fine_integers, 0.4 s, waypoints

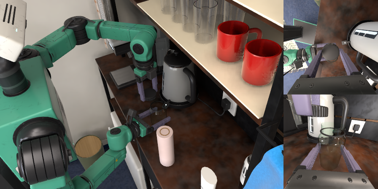R 474 87 52, 93 30 -21, 31 -95 0, 68. L 446 123 156, 0 -1 -100, 94 35 0, 58. Camera 196 -606 864, 21 70 -68, 91 -39 -12
47423,8705,5156,-22729,-3546,-18359,6776,44647,12318,15590,17860,25736,-77,5814

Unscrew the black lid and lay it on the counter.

47375,8803,5185,-22739,-3557,-18356,5771,41161,17438,11634,21177,23146,-98,4847
